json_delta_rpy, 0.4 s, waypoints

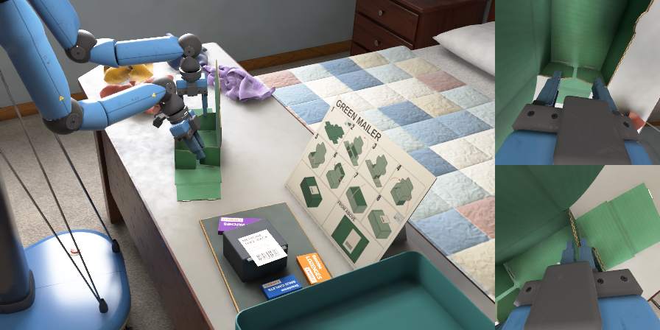R 507 -82 44, 40 -25 -88, -53 -85 0, 13. L 530 105 82, 1 1 -100, -98 19 -1, 63. Base. Camera 190 -1535 1022, 25 78 -57, 95 -30 1

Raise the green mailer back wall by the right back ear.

{"right": {"position": {"x": -11.5, "y": -11.7, "z": 45.4}, "rotation": {"roll": 0.2, "pitch": 0.3, "yaw": 0.0}}, "left": {"position": {"x": 0.1, "y": 0.0, "z": -15.0}, "rotation": {"roll": -0.6, "pitch": 0.8, "yaw": 0.3}, "grip": 0.68}, "base": {"forward": 0.3, "left": 0.1, "turn_left": 0.0}}
